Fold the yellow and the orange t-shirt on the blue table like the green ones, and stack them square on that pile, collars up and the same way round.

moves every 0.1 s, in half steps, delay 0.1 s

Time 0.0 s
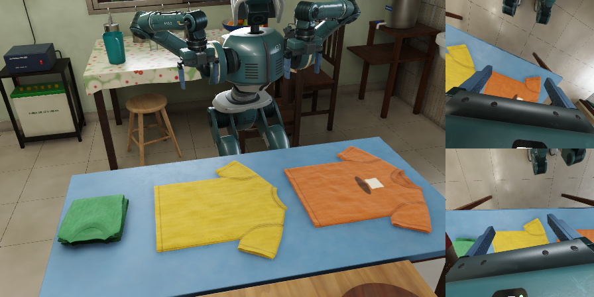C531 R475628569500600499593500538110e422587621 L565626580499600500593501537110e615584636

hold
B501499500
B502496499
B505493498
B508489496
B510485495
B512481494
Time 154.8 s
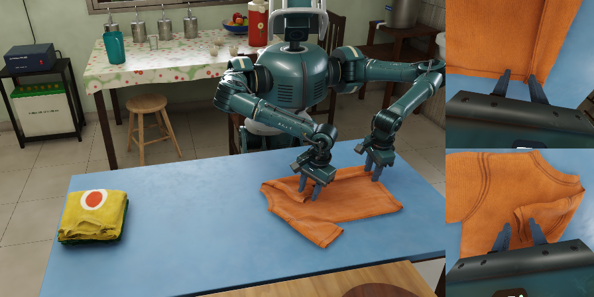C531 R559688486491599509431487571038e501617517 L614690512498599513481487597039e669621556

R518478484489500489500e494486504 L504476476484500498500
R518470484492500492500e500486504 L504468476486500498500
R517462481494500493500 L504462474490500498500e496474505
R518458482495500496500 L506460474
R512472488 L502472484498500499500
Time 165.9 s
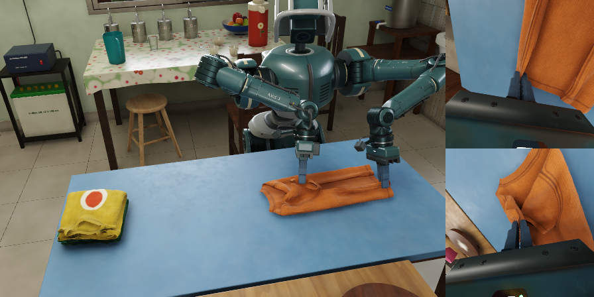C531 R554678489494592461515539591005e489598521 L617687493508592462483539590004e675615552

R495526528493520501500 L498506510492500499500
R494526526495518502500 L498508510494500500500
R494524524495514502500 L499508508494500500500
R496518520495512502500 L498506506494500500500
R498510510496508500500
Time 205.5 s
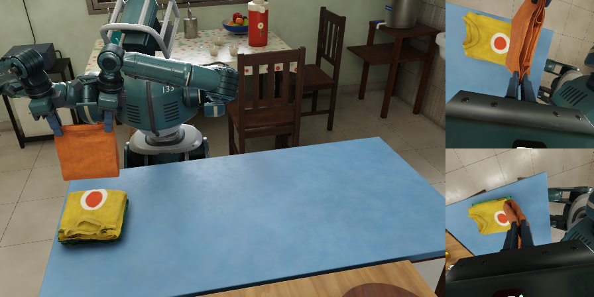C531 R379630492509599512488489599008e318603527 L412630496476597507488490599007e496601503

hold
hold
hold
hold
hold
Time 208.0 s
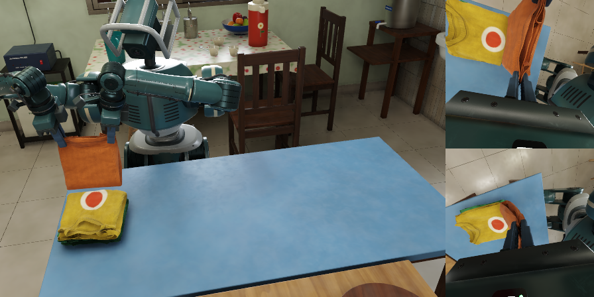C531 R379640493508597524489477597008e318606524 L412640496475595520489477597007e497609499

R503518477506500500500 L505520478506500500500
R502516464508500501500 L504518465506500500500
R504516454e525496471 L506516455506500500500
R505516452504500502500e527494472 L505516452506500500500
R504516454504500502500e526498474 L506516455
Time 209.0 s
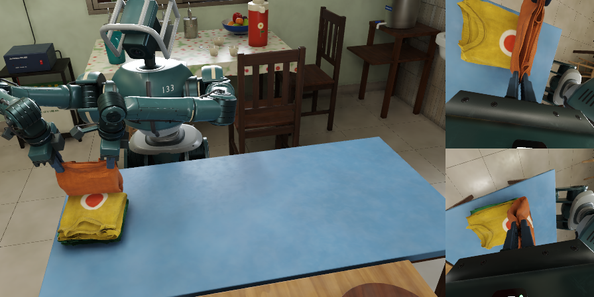C531 R381650474507595532490469594008e328608512 L414649478474593527489469595007e494617497

R503518473 L504518474
R502518475 L503516477
R502518479 L502516479
R501514483 L501516481
R500508489
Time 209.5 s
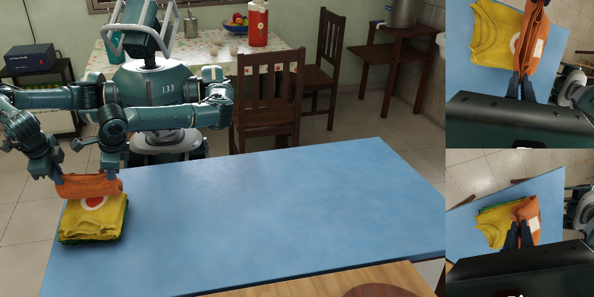C531 R382655467507595532490469595008e331610508 L415654471474593527489470595007e491620496

L502502496
hold
hold
L500500500
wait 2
R500506489 L501506492503500499500
R501512481502500501500 L503512482
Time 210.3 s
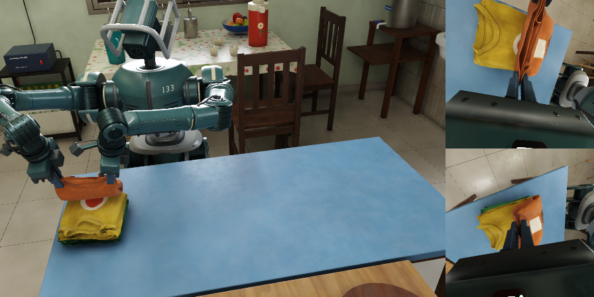C531 R383656466507595532490469595008e332611507 L415656470474593527489470595007e491621496

R502518475504500500500e520504482 L504518476504502500500
R503520473e522502483 L503520473
R503522473502500501500 L503524473504500500500
R502524475504500502500 L504526476
R501524477504500502500 L503524477502500501500
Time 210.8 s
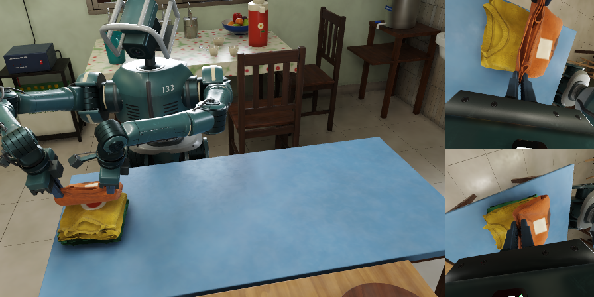C531 R383660460507594534489467594008e337612503 L416660463474592530490466594007e486623495

R502526479504500502500 L502524479504500502500
R501526481 L503526482504500500500
R500526485502500501500 L502526484
R501520487503500499500 L500522489503500499500
R501518492 L501518492
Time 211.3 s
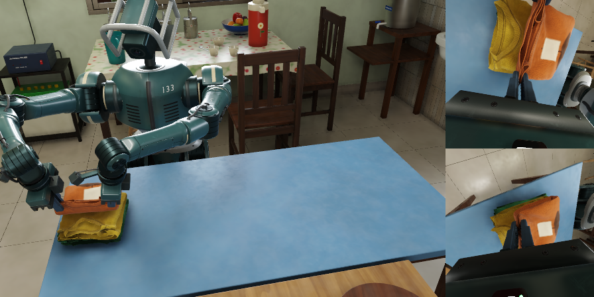C531 R384667454506593537490464593008e342616499 L416667458474591533490464593007e481627495

R500510496502500501500 L502510496502500501500
L501502498
hold
L500500500
hold
hold
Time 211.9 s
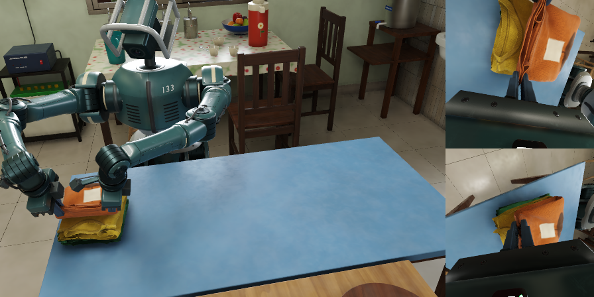C531 R384669453506592538490463592008e344618498 L417670457473590534489462592007e479628495

hold
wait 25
R500500500500500500510 L500500500500500500507
R500502496498500499506 L502500496498500499500
R500502494496500500510 L500502494496500500516
R500502489494500500500 L500502489494500500500
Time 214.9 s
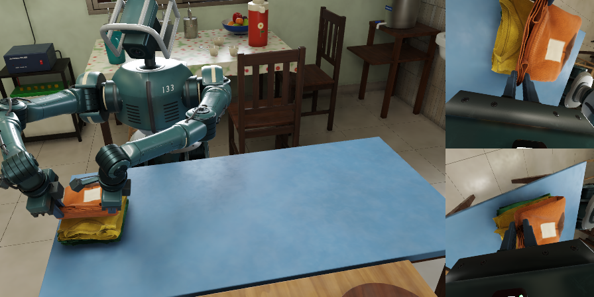C531 R384670453507593537490464593015e344618498 L417670456474591533489463592018e479628495

R502502486492500499519 L502502486492500499516
R502502484492500499500 L501502483490500498500
R503502482489500500514 L501502481490500498514
R502502479487500499500 L502502479489502500500
R503502477487500499506 L503502477487502499505
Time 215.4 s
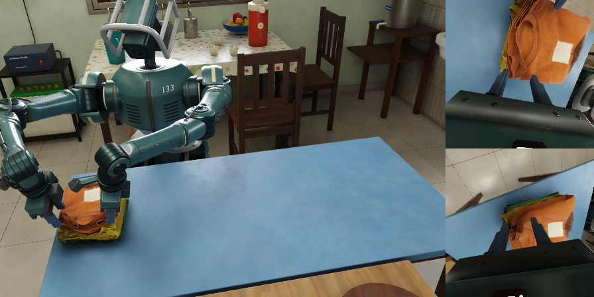C531 R384670448507595529489472595049e344618498 L417670452475593525489471595049e479627496

R504502476487500499500 L504502476486500498500
R502500475486500498500e503490499 L504500476486500498500
R502500475486500498500 L504498476486500498500
R504498476486500498500 L502496475486500498500
R504494476486500498500 L502494475486500498500
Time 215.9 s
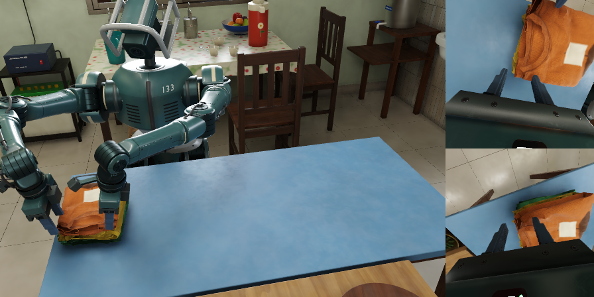C531 R385670442508598517489484598053e344616498 L418670446476596513489484598052e479626496

R501488477486500498500 L501490477487500499500
R501480481487500499500 L501482481489500500500
R502478486492500499500 L502478486491500501500
R501484492 L501484492494500500500
R501494498498500499500
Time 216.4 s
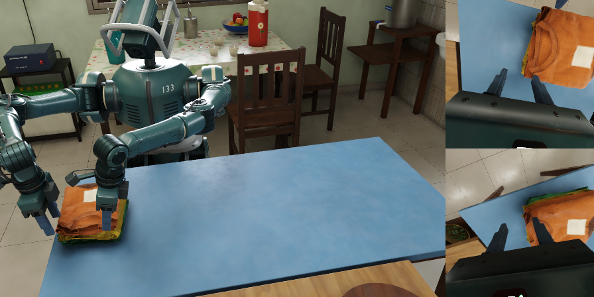C531 R386666437510599507489494599053e344615498 L418666440477597503489494599052e479623496

R500500500
hold
R500500500 L500498500
R499490502 L502490501
R499478502 L501478503
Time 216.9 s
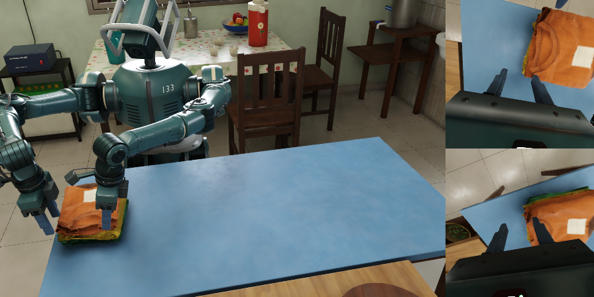C531 R386666437510599506489495599053e344615499 L418666440477597503489495599052e479623496

R498468504497500501500 L502470505499498497500
R500464506497500501507 L504464506499500497507
R497462512 L504460510499500497500
R498458516499500502514e495476513 L506458516499500497513
R495456522e491472516 L506456522499500497500
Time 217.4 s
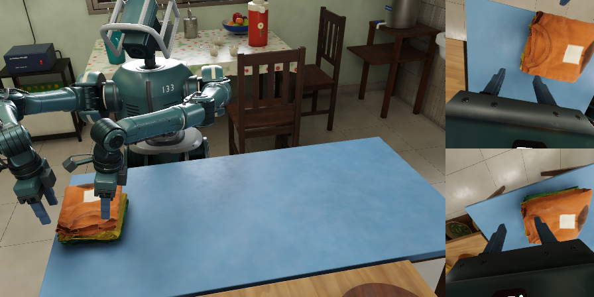C531 R385657439510599505489496599064e343611500 L419657442479598502489496599063e479618497

R495456528499500502509 L506454528499500497509
R492458536 L504456536499500497500
R490458544498500499510 L506458542499500497510
R490458550497500501500 L508460549499500497500
R488462556497500501509 L507462555499500497509
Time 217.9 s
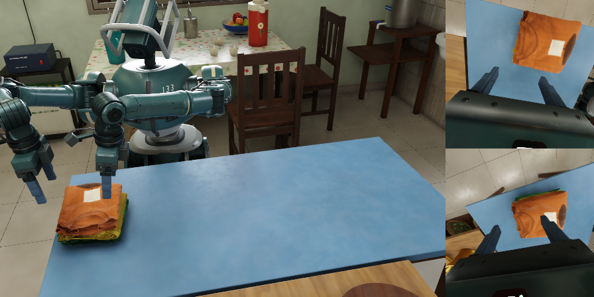C531 R383645448509600503489498599085e337605506 L421645451482598500489497599085e486611498

R488466560e462484538 L506466559499500497500
R486470566500500500507e463484541 L506468563500500496507
R484472569499500502500 L506472568
R485476567499500502506 L505476565499500497506
R486480564 L504480562
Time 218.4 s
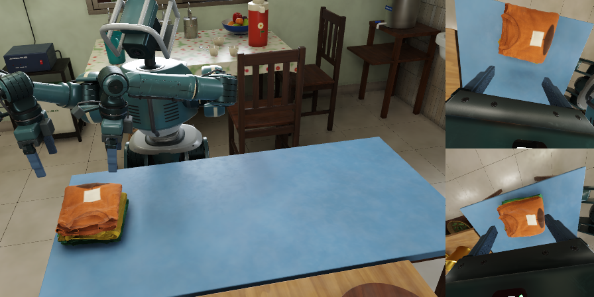C531 R379636465507600501489500599104e327602516 L423636468484599499489499599104e495605501

R487484562500500500504 L504482558499500497504e521476513
R488486554 L504486552
R490490544 L504490543
R496494524 L501496524
hold
